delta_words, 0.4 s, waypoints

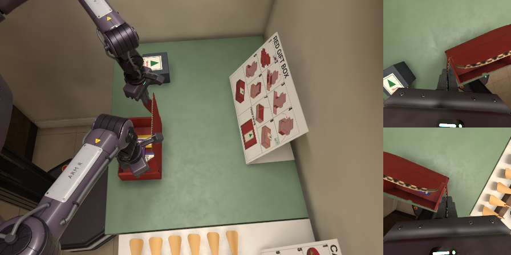R -163 868 300, 8 100 4, 50 0 -86, 2. L -170 867 553, 9 100 -3, -44 1 -90, 2. Base. Camera 1055, 0 89 45, 100 0 0

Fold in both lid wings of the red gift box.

R left 23 down 8 away 24 tipaway 3 cw 31 tipright 7 close 2 L left 21 down 9 near 26 tipnear 2 ccw 30 tipright 8 close 1 B500500500
